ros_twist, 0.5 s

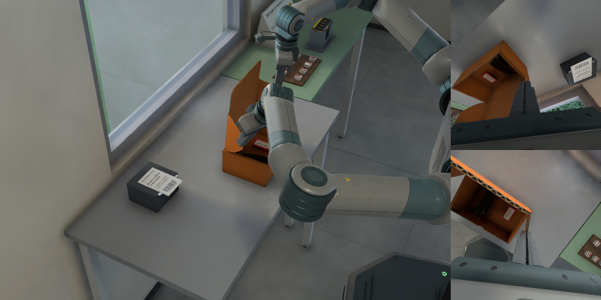R 634 -229 201, 9 -2 -100, 22 -97 4, 2. L 683 43 183, 41 -27 -87, 61 79 4, 2. Base. Camera 401 1252 1236, 20 -72 -66, -96 -27 0

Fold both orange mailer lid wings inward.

right_twist: {linear: {x: -0.031, y: 0.054, z: -0.038}, angular: {x: 0.05, y: -0.42, z: -0.73}}
right_gripper: {position: 0.003}
left_twist: {linear: {x: -0.049, y: -0.047, z: -0.040}, angular: {x: -0.22, y: -0.36, z: 0.72}}
left_gripper: {position: 0.003}
cmd_vel: {linear: {x: 0.000, y: 0.000}, angular: {z: 0.000}}
